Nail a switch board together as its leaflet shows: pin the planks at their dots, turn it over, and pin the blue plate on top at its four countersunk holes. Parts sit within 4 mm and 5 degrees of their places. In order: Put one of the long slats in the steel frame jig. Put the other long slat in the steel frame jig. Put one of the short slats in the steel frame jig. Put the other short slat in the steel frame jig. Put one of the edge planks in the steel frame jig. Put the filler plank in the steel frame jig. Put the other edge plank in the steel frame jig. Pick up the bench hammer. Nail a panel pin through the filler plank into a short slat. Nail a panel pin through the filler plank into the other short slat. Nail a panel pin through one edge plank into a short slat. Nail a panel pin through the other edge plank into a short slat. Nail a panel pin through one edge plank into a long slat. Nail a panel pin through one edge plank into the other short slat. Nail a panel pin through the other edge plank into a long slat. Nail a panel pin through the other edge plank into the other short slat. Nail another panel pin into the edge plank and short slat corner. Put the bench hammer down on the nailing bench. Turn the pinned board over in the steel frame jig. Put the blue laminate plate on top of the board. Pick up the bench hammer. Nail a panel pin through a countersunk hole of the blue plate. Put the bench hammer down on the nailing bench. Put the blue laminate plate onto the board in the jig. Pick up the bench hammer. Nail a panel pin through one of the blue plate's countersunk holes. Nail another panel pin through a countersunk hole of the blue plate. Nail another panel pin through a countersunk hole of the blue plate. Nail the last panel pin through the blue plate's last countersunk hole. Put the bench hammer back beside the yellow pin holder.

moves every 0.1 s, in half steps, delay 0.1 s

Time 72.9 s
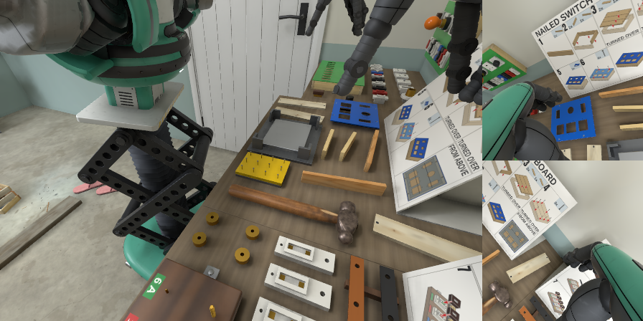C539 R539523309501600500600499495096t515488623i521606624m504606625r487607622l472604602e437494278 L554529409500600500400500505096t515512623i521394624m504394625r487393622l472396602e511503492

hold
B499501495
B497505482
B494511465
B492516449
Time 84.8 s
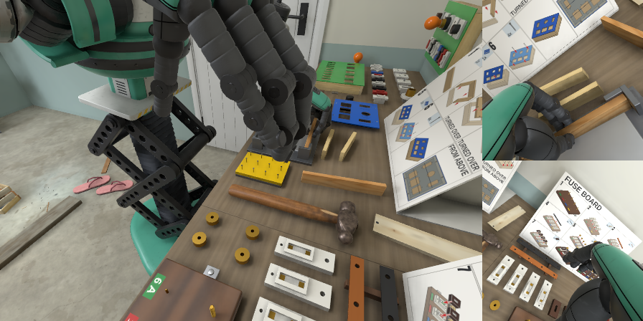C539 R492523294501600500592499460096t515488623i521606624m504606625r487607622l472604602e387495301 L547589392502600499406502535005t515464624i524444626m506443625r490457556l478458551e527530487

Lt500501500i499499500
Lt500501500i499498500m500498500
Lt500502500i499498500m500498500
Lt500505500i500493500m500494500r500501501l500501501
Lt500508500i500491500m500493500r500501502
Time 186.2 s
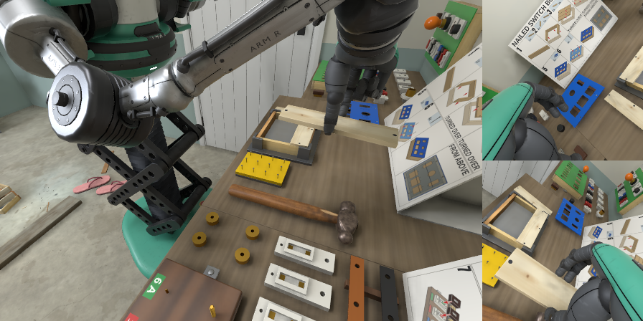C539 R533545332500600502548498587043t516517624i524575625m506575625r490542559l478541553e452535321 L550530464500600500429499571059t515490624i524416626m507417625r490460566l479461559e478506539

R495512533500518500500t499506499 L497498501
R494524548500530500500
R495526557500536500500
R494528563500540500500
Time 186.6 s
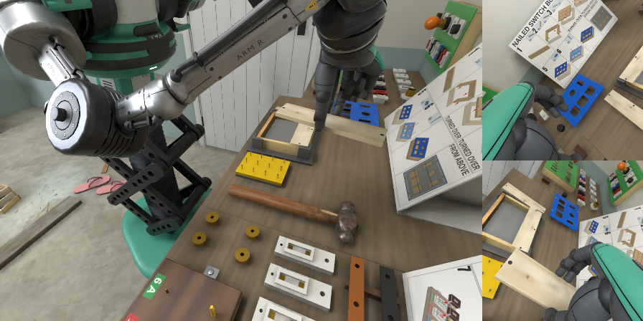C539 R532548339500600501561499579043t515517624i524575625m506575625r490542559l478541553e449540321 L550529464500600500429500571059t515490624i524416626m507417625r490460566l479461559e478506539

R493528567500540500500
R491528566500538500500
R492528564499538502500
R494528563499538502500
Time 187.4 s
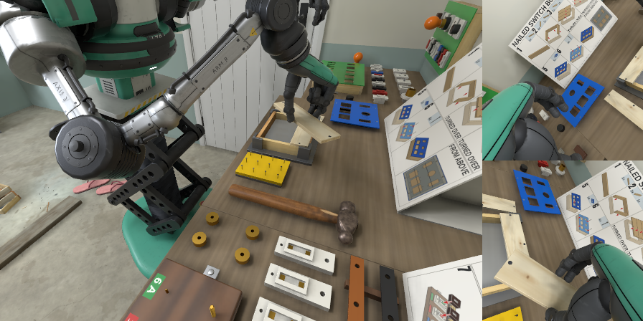C539 R530560364500600501594500535043t515517624i524575625m506576625r490542559l478541553e442554325 L550529464500600500429500571059t515490624i524416626m507417625r490460566l479461559e478506539

R494528565500538500500
R494530563500540500500
R492530562500540500500
R494528563499538502500
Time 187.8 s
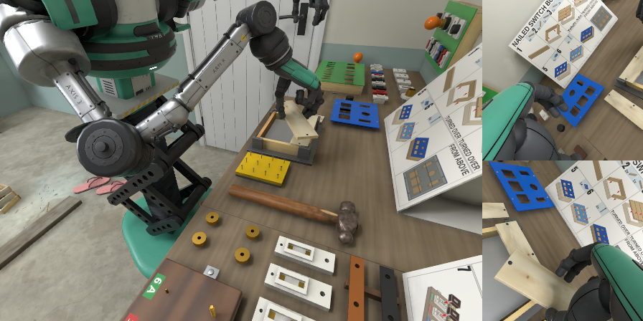C539 R529566377499600500600501508043t515517624i524575625m506576625r490542559l478541553e444559332 L550529464500600500429500571059t515490624i524416626m507417625r490460566l479461559e478506539

R494528565499538502500
R494528565497540501500e529500539
R492528564497540501500e536484527
R493530560497538501500e539476521
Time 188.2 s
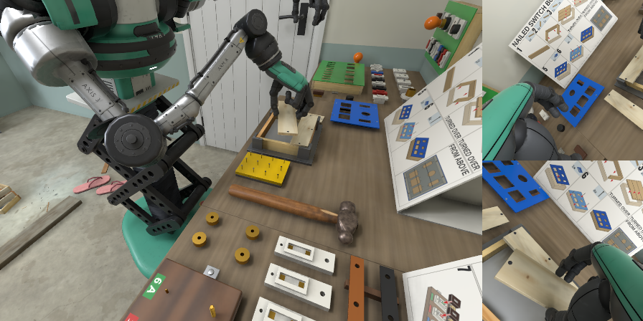C539 R528572390499600500598501480043t515517624i524575625m506576625r490542559l478541553e448562341 L550529464500600500429500571059t515490624i524416626m507417625r490460566l479461559e478506539

R495536557500534500500e534478526
R497538538500524500500e520490520
R498538519500512500500
R498526505
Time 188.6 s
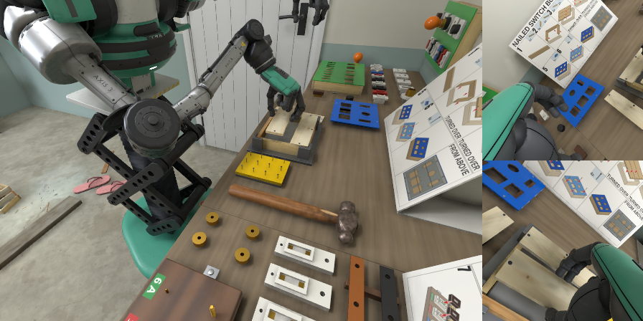C539 R527580400498600499592501461043t515517624i524575625m506576625r490542559l478541553e455558346 L550529464500600500429500571059t515490624i524416626m507417625r490460566l479461559e478506539

hold
hold
hold
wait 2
R500504500499502497500
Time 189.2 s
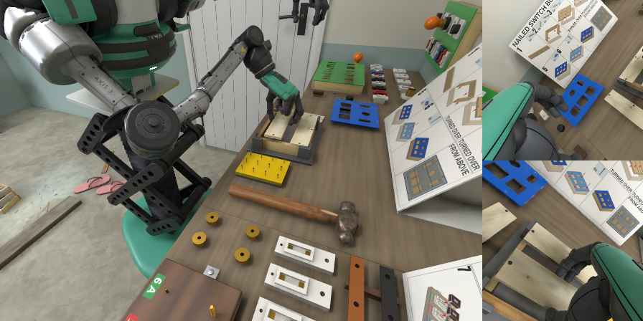C539 R527582400498600499592502460043t515517624i524575625m506576625r490542559l478541553e454559346 L550529464500600500429500571059t515490624i524416626m507417625r490460566l479461559e478506539

R502508501498504495500
R500510500498504495500
R500508500
R500506500
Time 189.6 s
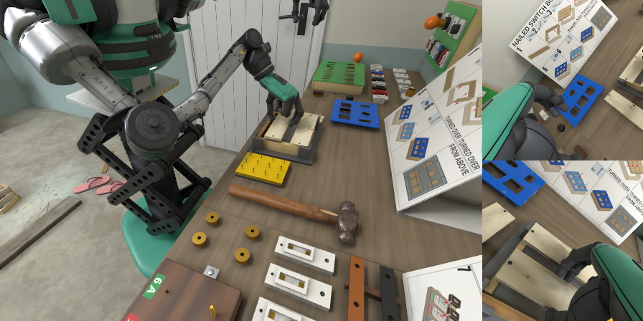C539 R527583400500600498591499459043t515517624i524575625m506576625r490542559l478541553e454560346 L550529464500600500429500571059t515490624i524416626m507417625r490460566l479461559e478506539

R500504500
hold
hold
R500500500
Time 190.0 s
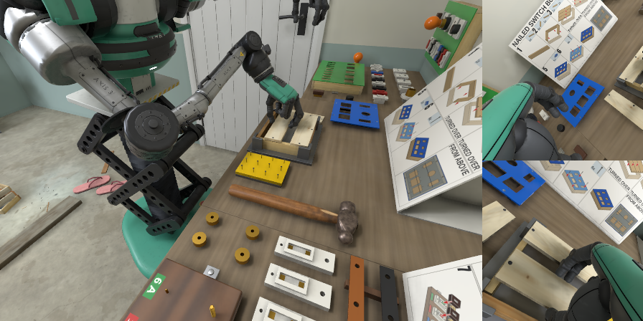C539 R527585400501600498591499458043t515517624i524575625m506576625r490542559l478541553e453560346 L550529464500600500429500571059t515490624i524416626m507417625r490460566l479461559e478506539

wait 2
Rt500503500i500498500m500498500
Rt501500500i500499500m500499500
Rt500499500i500501500m500501500
Rt500499500i500502500m500502500
Rt500498500i500503500m500503500
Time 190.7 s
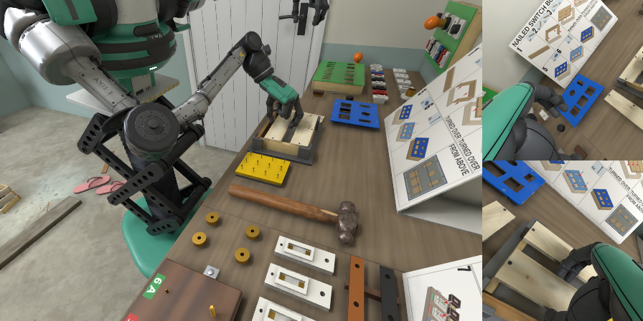C539 R527585400501600498591499458045t515516624i524576625m506576626r490542559l478541553e453560346 L550529464500600500429500571059t515490624i524416626m507417625r490460566l479461559e478506539

Rt500497500i500503500m500503500
Rt500495500i500506500m500506500r500500502l500500502
Rr500499505l500500503
Rl501498505
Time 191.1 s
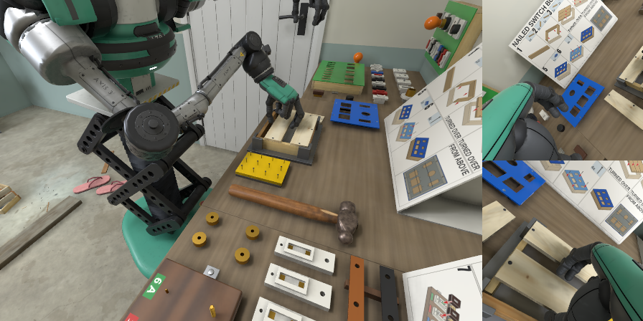C539 R527585400501600498591499458052t515513624i524580625m506580626r490542559l478541554e453560346 L550529464500600500429500571059t515490624i524416626m507417625r490460566l479461559e478506539

Rr500499504l501498503
Rr500500502l501499503
Rr500500502
hold
hold
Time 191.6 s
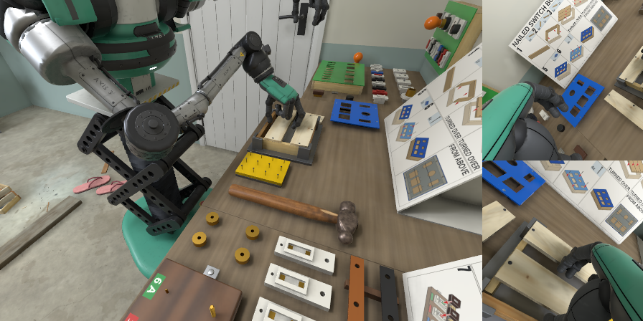C539 R527585400501600498591499458057t515510624i524583625m506583625r490540565l479539559e453560346 L550529464500600500429500571059t515490624i524416626m507417625r490460566l479461559e478506539

R496496498496498489500
R495494496493498477500
R497492492492498473500
R504494491494500478500
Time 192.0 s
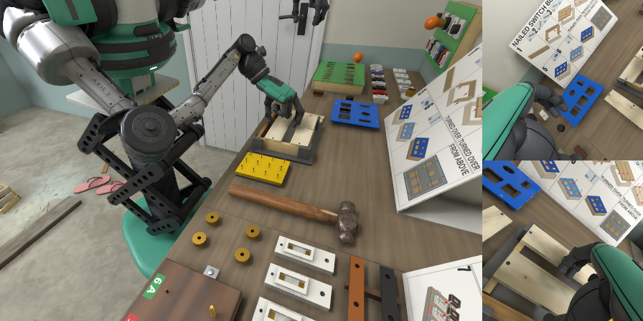C539 R527584400511599495591488459058t515510624i524583625m506583625r490540566l479539560e452561345 L550529464500600500429500571059t515490624i524416626m507417625r490460566l479461559e478506539

R513496490497500488500
R520500489
R525500489
R522500490
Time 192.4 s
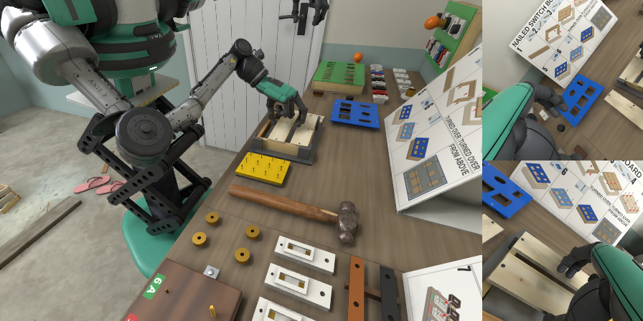C539 R530583397518598493589480460058t515510624i524583625m506583625r490540566l479539560e451561343 L550529464500600500429500571059t515490624i524416626m507417625r490460566l479461559e478506539

R514498493
hold
hold
hold
R499472502t500501500i500499500m500499500e512486499 L514520513
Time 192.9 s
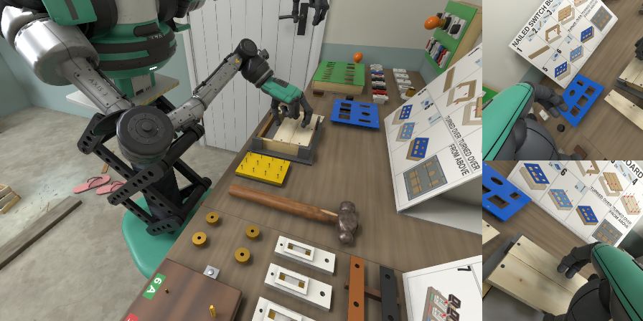C539 R533583396518598493589481460058t515510624i524583625m506583625r490540566l479539560e451560343 L550529464500600500429500571059t515490624i524416626m507417625r490460566l479461559e478506539

R500446504499496502500 L530544526
R506438516499484502500 L545568542
R508456526498470504500 L555580550500502500500
R512476533498462505500 L559586554
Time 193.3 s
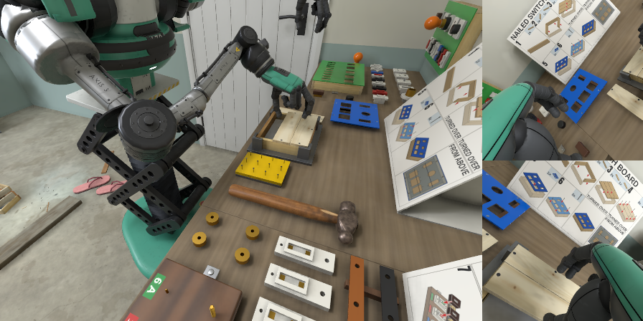C539 R533575397518598493591481464056t515511624i524582625m506583626r490540566l479539560e454557342 L555537469500600500429499571059t515490624i524416626m507417625r490460566l479461559e476505540

R513492534498460505500 L560584552
R513500534499460506500 L555580548
R513500534499460506500 L551572544
R513498534500460504500 L539556535
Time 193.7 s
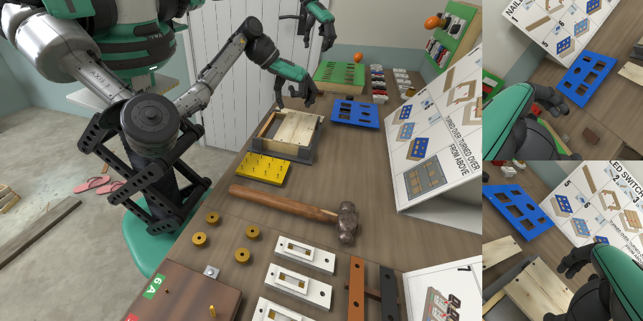C539 R536572404515599496598485490056t515511624i524582625m506583626r490540566l479539560e456554342 L567554479499600500430499572059t515490624i524416626m507417625r490460566l479461559e479508539

R514500532500460504500 L528540525
R512502532500460504500e513482499 L514520513
R514500532498460504500
R513500534498460504500
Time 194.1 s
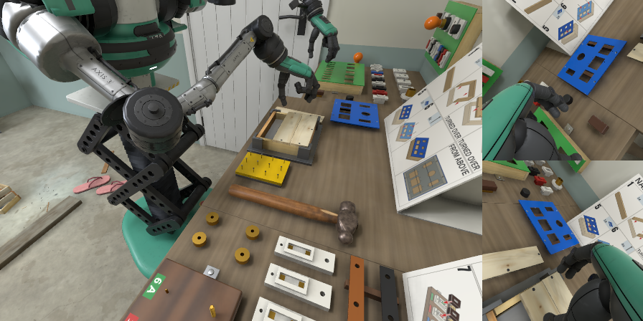C539 R538573412512599499598489518056t515511624i524582625m506583626r490540566l479539560e458551342 L573563485499600500430499572059t515490624i524416626m507417625r490460566l479461559e482512538

R513500534499460506500
R513500534499462506500
R514500532499462506500 L500500500500502500500
R513500534498460504500
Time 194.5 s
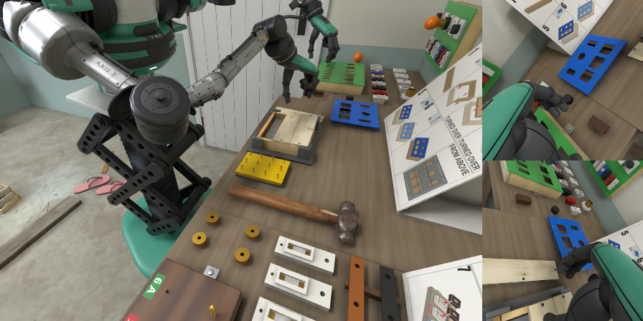C539 R541573419508600501589493544056t515511624i524582625m506583626r490540566l479539560e462548345 L573563485500600500430499571059t515490624i524416626m507417625r490460566l479461559e482512538

R513500534498460504500
R513500534500460504500
R513500534499460506500
R513504534499460506500e527464534
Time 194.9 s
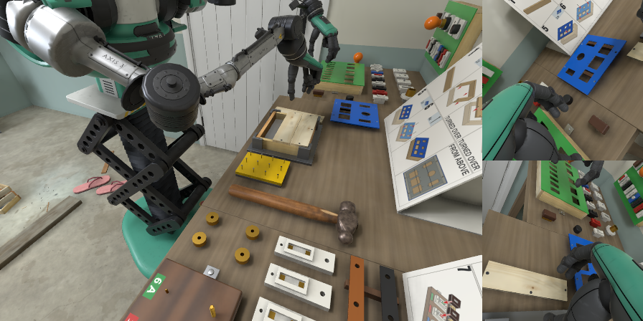C539 R544573426504600501574496568056t515511624i524582625m506583626r490540566l479539560e466544350 L573563485500600500431499572059t515490624i524416626m507417625r490460566l479461559e482512538

R513512534498462504500e528454530
R511538525499472502500e518466523
R506564516499480502500e509486519
R501568507e503496508
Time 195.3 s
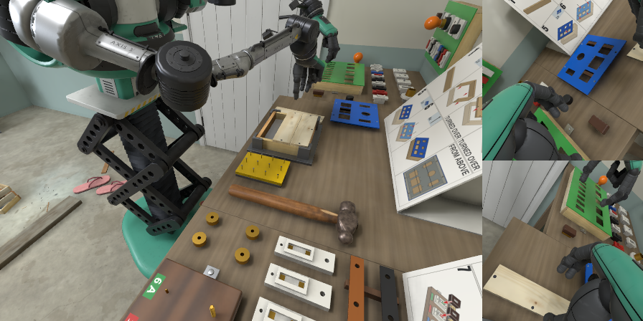C539 R546576432500600501554499584056t515511624i524582625m506583626r490540566l479539560e471537357 L573563485500600500431499572059t515490624i524416626m507417625r490460566l479461559e482512538

R499554502e502498501
R501528498e501498498
hold
hold
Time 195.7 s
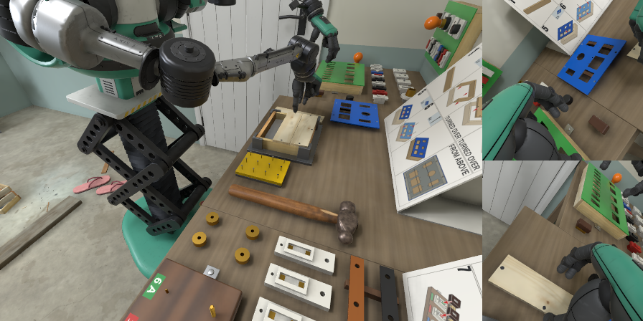C539 R547587433500600500551500586056t515511624i524582625m506583626r490540566l479539560e472536358 L573563485500600500431499572059t515490624i524416626m507417625r490460566l479461559e482512538

hold
hold
R500514500e502498501
R500530500e501496503
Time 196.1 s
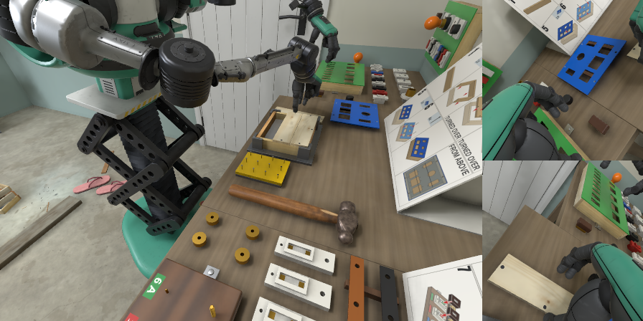C539 R547587433500600501551500586056t515511624i524582625m506583626r490540566l479539560e472536358 L573563485500600500431499572059t515490624i524416626m507417625r490460566l479461559e482512538

R500536500e499502506
R499528502e498508505
R499518502e498508504
R500506500
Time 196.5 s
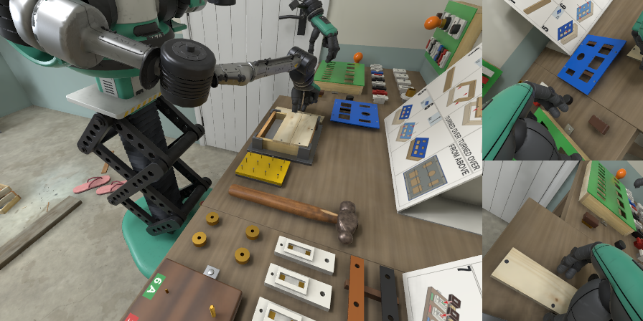C539 R547594434500600501551500586056t515511624i524582625m506583625r490540566l479539560e472536359 L573563485500600500431499572059t515490624i524416626m507417625r490460566l479461559e482512538

hold
L500498500
hold
Rt500505500i500495500m500495500
Rt500510500
Rt500505500i500495500m500495500
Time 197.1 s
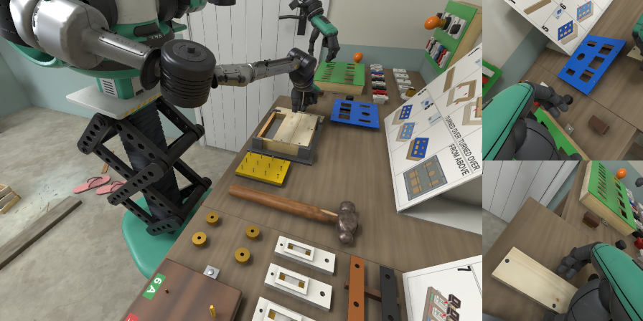C539 R547594433500600501551499586051t515513624i524580625m506580625r490540566l479539560e472537359 L573563485500600500431499572059t515490624i524416626m507417625r490460566l479461559e482512538

Rt500504500i500495500m500495500
Rt500499500i500498500m500495500
Rm500498500
Rt500505499i500499499r500500499l500500499
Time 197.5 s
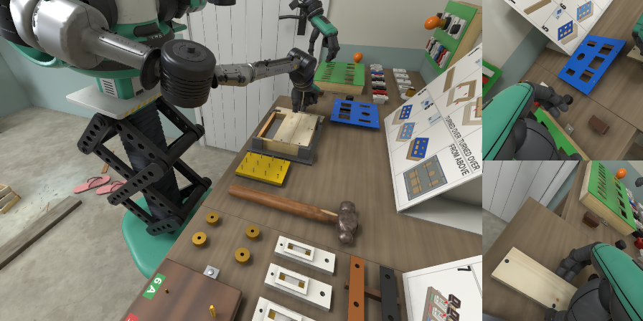C539 R547594433500600501551499586044t515516625i524576626m506576626r490540566l479539560e472537359 L573563485500600500431499572059t515490624i524416626m507417625r490460566l479461559e482512538

Rt501508499i500498499r500500497l500500497
Ri500497500m500498499
Rr500500497l501500497
Rt500505499r500500497l501501498
Rl500501498
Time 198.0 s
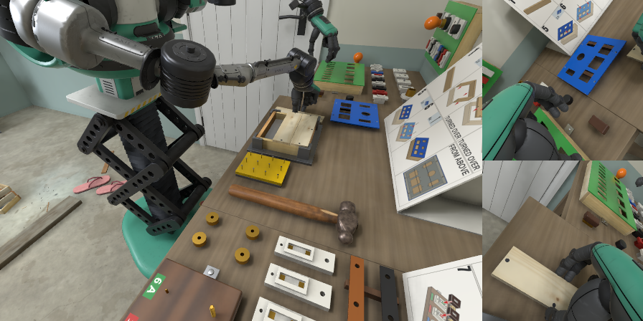C539 R547594433500600501551499586043t515518624i524576625m506576625r490540563l479539557e472537359 L573563485500600500431499572059t515490624i524416626m507417625r490460566l479461559e482512538

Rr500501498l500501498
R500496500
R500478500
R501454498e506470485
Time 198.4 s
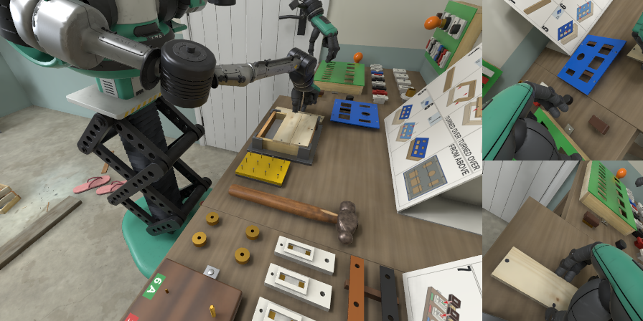C539 R547594433500600501551500586043t515518624i524576626m506576625r490541560l479541554e472537359 L573563485500600500431499572059t515490624i524416626m507417625r490460566l479461559e482512538

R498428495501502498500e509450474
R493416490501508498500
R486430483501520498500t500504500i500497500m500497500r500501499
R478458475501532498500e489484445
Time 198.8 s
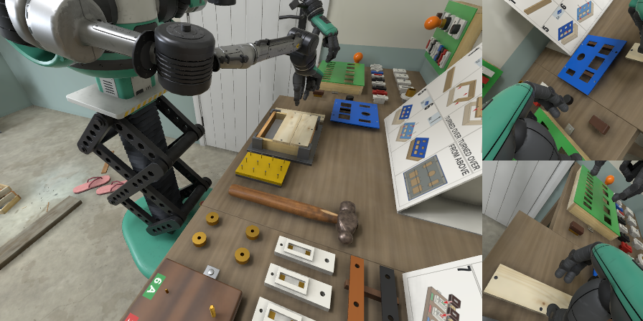C539 R546579432501600501554498584036t515522623i524573625m506574625r490541560l479541554e473529354 L573563485500600500431499572059t515490624i524416626m507417625r490460566l479461559e482512538

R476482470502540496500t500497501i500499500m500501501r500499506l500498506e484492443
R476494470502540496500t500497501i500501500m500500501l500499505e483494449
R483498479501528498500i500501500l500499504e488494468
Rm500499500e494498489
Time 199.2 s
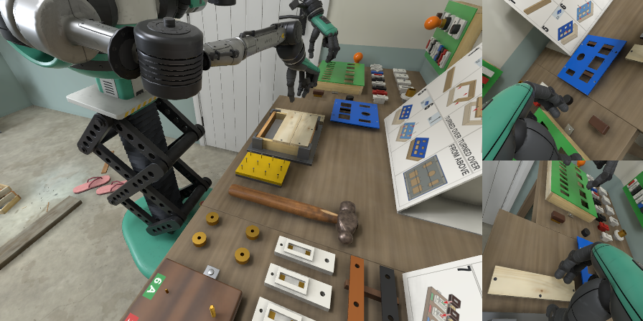C539 R542576426504600501574496567036t515521624i524572625m506573625r490540565l478539559e470526343 L573563485500600500431499572059t515490624i524416626m507417625r490460566l479461559e482512538

Rl500500501
hold
R500502500500498500500t500497500i500503500m500503500
R503506503500492500500t500491500i500509500m500509500
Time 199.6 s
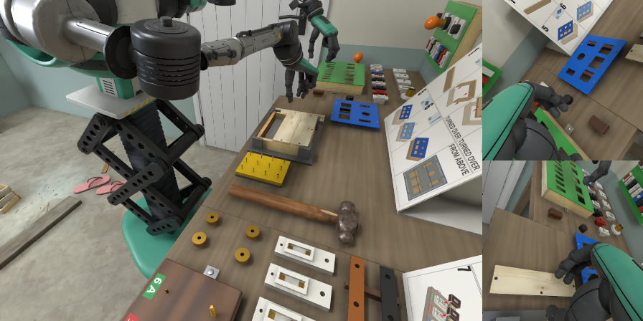C539 R541576426504600501575496566036t515521624i524572625m506573625r490540566l478539560e470526342 L573563485500600500431499572059t515490624i524416626m507417625r490460566l479461559e482512538

R508514508500484500500
R511522514501474503500 L500498500
R515528515501468503500
R516530518501466503500
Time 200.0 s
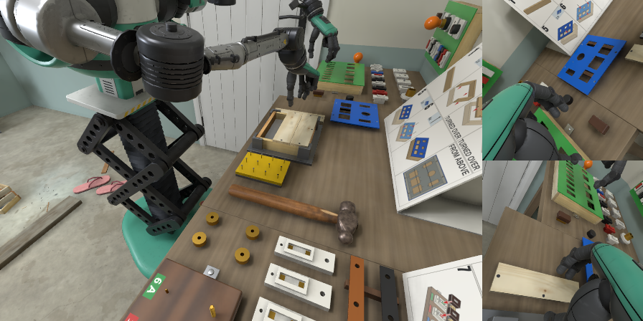C539 R543579428503600502566497575053t515513624i524581625m506581625r490540566l478539560e470527345 L573563485500600500431499572059t515490624i524416626m507417625r490460566l479461559e482512538

R516532518499466502500
R514528517500470500500
R511524514500474500500
R509516508500480500500
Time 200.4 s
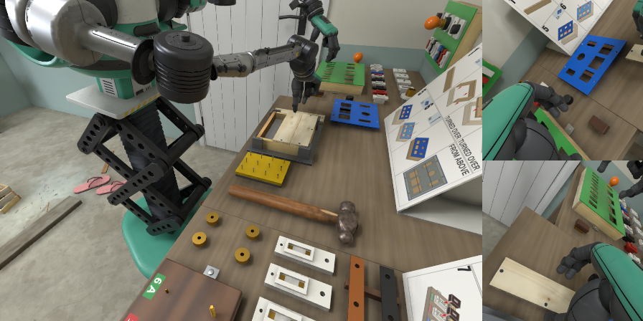C539 R546586431501600502548497588054t515512624i524581625m506581625r490540566l478539560e472532353 L573563485500600500431499572059t515490624i524416626m507417625r490460566l479461559e482512537

R507512505500486500500
R503506503
R499502502500498500500
hold
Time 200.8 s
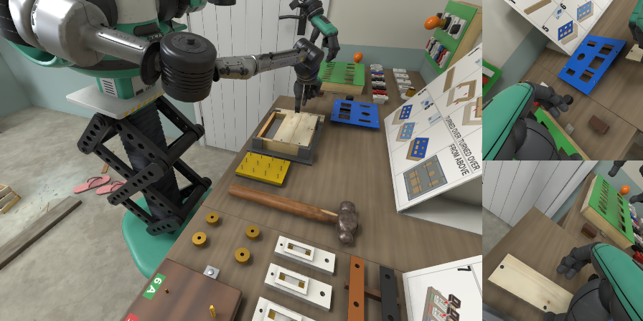C539 R547588433501600502540498592054t515512624i524581625m506581625r490540566l478539560e473534359 L573563485500600500431499572059t515490624i524416626m507417625r490460566l479461559e482512537

hold
R500502500
R500514500
R500526500
R500532500
R500526500
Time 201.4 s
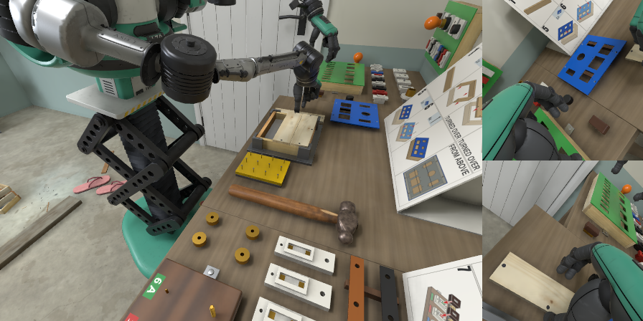C539 R547591433500600502540498592054t515512624i524581625m506581625r490540566l478539560e473535360 L573563485500600500431499572059t515490624i524416626m507417625r490460566l479461559e482512537

R500516500
hold
hold
hold
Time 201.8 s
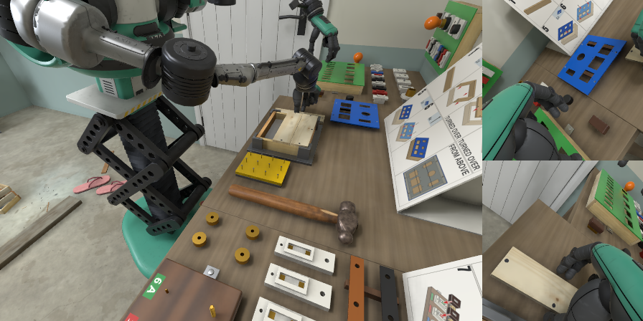C539 R547594433500600502540498592054t515512624i524581625m506581625r490540566l478539560e472536361 L573563485500600500431499572059t515490624i524416626m507417625r490460566l479461559e482512537

Rt500504500i500497500m500497500
Rt500507500i500495500m500495500
Rt500506500i500495500m500495500
Ri500495500m500495500
Rt500505500i500495500m500495500
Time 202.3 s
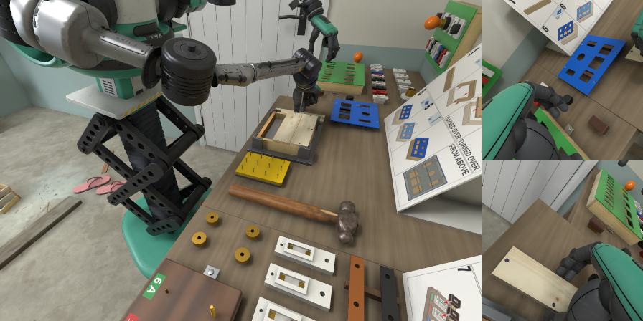C539 R547594432500600502540498591047t515514625i524577625m506577625r490540566l478539560e472536361 L573563485500600500431499572059t515490624i524416626m507417625r490460566l479461559e482512537

hold
Rt500502500i500499500m500499500
Rt500507499i500498499m500498499r500500498l501500498
Rr500500497
Rt500508499i499497500m500497499l501500497
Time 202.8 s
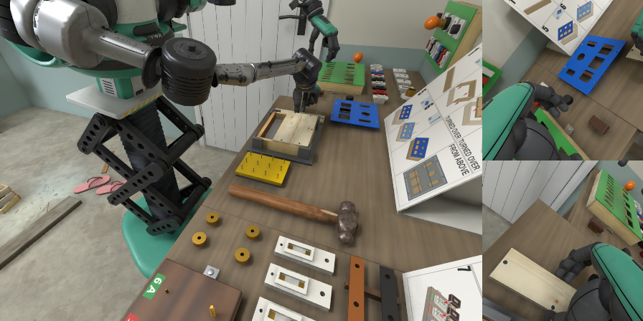C539 R547594432500600502540498592044t515515625i524573625m506574625r490540565l479539559e472536361 L573563485500600500431499572059t515490624i524416626m507417625r490460566l479461559e482512537

Rr500500497
Rr500500497l500500498
Rl500500498
hold
R500490500r499501498l500501498
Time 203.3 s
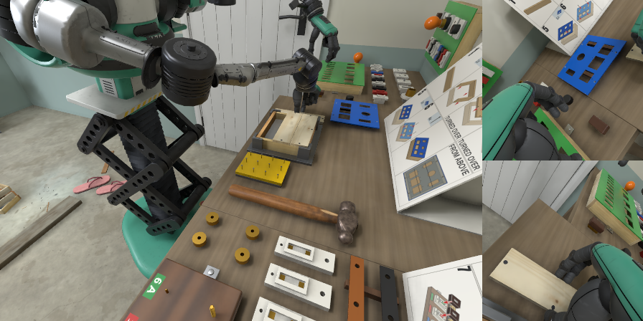C539 R547594432500600502540498592043t515515624i523573626m506573625r490540561l479539555e472536361 L573563485500600500431499572059t515490624i524416626m507417625r490460566l479461559e482512537

R500470500
R501442498e507468479
R498420495501504498500e509450469
R493420486501514498500e503450453
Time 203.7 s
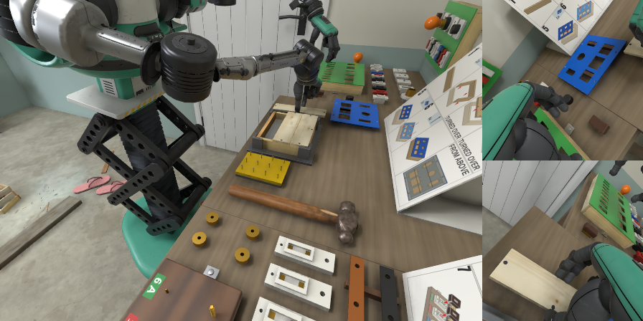C539 R547586432501600502540498591043t515515624i523573626m506574625r490541559l478540554e473534359 L573563485500600500431499572059t515490624i524416626m507417625r490460566l479461559e482512538

R485442480502526496500
R478470475503536497500
R474488474503538497500
R474496474503540497500
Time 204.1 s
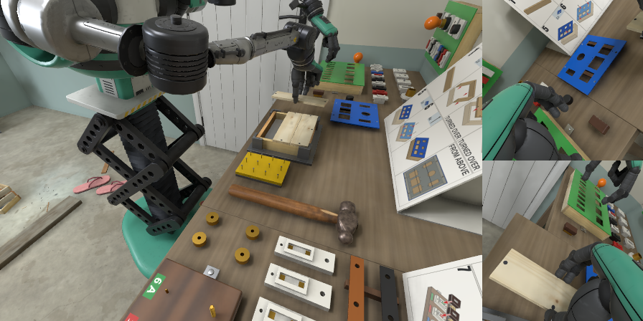C539 R544576428504600503557495582043t515515624i523573626m506574625r490541559l478540554e472526348 L573563485500600500431499572059t515490624i524416626m507417625r490460566l479461559e482512537

R476500474501540498500
R476498474501540498500
R476498474502540496500
R475498472502540496500e486494472
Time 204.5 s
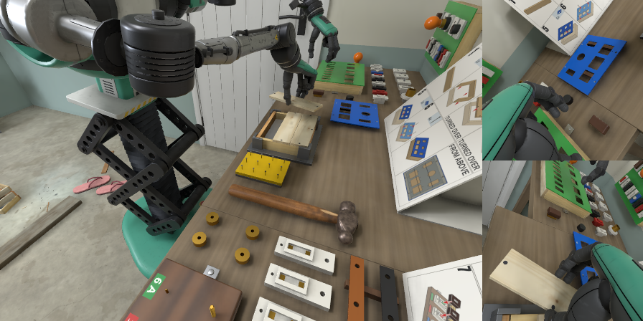C539 R540576423507600503577493563043t515515624i523573626m506574625r490541559l478540554e469523338 L573563485500600500431499572059t515490624i524416626m507417625r490460566l479461559e482512537

R474500474502540496500
R476498474501540498500
R476500474501540498500
R478498475502540496500
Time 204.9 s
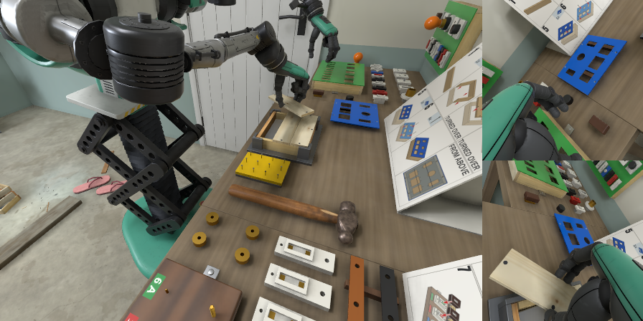C539 R535576417510599502592490539043t515515624i523573626m506574625r490541559l478540554e466524333 L573563485500600500431499572059t515490624i524416626m507417625r490460566l479461559e482512537

R476500474502540496500
R476498474502538496500
R476498474501538498500e498504499
R476500474501540498500e501502503
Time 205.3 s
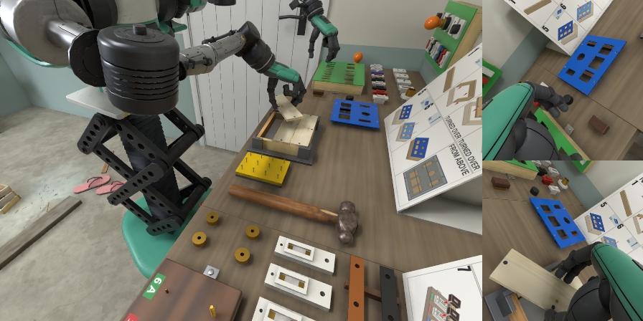C539 R530575412513599500598487513043t515515624i523573626m506574625r490541559l478540554e464526331 L573563485500600500431499572059t515490624i524416626m507417625r490460566l479461559e482512537

R476500474501540498500
R475500476501540498500
R476500474502540496500
R476502474500540496500e507502510
